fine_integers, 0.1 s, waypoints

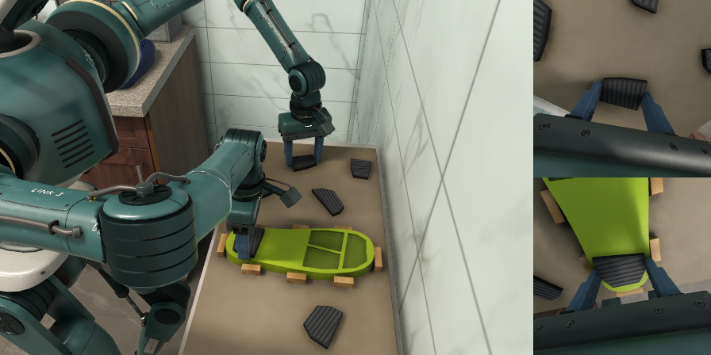R 388 -23 52, 0 0 -100, -3 -100 0, 67. L 477 259 34, 1 0 -100, -93 -37 -1, 59. Base. Camera 498 -590 683, -10 76 -64, 99 12 -1
38835,-2316,5215,-31365,406,4,6684,47675,25862,3368,-25928,17664,-115,5903,0,0,0

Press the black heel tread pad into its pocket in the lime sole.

38837,-2297,4081,-31350,342,-7,5814,47683,25888,3378,-25931,17640,-133,5262,19,-17,2
